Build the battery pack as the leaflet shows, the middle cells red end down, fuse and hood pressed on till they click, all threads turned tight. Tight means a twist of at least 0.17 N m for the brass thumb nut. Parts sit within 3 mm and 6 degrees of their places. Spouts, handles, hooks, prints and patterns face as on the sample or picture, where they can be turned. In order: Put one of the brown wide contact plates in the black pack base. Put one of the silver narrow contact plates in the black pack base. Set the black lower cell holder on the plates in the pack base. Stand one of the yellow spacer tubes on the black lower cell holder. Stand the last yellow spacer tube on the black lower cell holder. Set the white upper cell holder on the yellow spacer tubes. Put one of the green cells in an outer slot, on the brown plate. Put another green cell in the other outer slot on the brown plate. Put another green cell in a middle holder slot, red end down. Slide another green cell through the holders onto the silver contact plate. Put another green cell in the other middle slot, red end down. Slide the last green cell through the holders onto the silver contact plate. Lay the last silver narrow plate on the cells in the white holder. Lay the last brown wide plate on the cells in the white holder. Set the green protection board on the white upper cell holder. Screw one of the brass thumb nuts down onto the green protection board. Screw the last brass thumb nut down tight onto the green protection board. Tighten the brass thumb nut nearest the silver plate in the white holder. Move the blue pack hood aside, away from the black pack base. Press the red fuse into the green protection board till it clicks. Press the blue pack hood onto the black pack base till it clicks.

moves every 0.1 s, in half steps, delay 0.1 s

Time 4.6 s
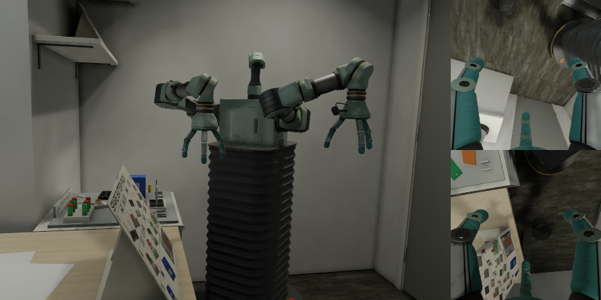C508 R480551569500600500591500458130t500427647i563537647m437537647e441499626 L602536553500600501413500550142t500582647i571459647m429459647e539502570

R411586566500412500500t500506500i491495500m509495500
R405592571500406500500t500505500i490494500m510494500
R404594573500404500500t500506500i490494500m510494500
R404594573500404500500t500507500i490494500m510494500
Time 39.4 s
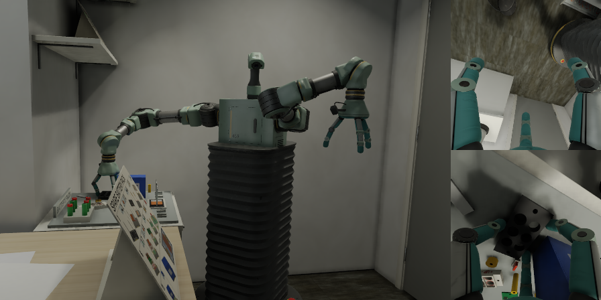C508 R368612670500600500599500515071t500455646i537522645m463522645e394528731 L602535554500600500413500550142t500582647i571459647m429459647e539502570

Rt500522493i478486492m522486492
Ri484486494m516486494
Ri493486496m507486496
Rt500521494i492488496m508488496
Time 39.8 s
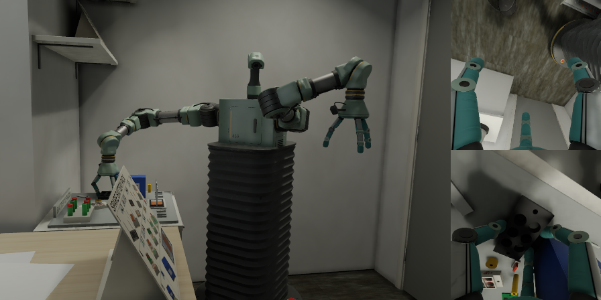C508 R368612670500600500599500515054t500456645i522520641m478520641e394528731 L601535554500600500413500550142t500582647i571459647m429459647e539502570

R504482501
R503454500
R503416500
R503378500
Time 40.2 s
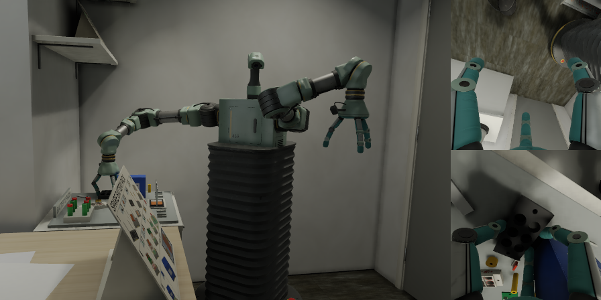C508 R368611670500600500599500515054t500456645i522520641m478520641e394528732 L601535554500600500413500550142t500582647i571459647m429459647e539502570

R507362500
R511364498
R532392491
R560426480502498501500
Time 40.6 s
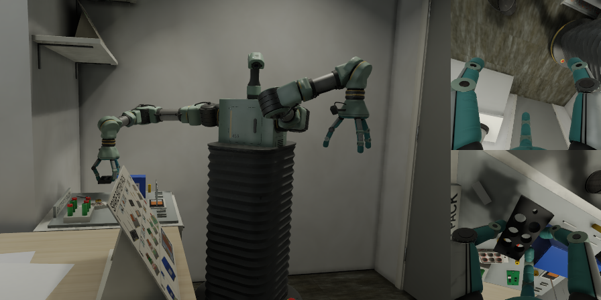C508 R369592670500600499599500515054t500456645i522520641m478520641e395523735 L602535554500600500413500550142t500582647i571459647m429459647e539502570

R596458464
R627480453502496501500
R652492443500496500500
R663496442499496502500
